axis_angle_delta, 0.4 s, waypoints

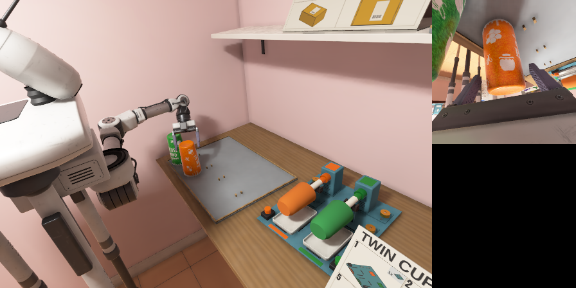R 587 323 948, -26 -51 -82, 89 -45 0, 99. Base. Camera 271 -697 1508, 37 80 -48, 86 -48 -15

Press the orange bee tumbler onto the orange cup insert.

position: -0.6 -1.4 -2.9; rotation: -0.71 0.00 0.70 0.1
base: 0.0 0.0 0.0
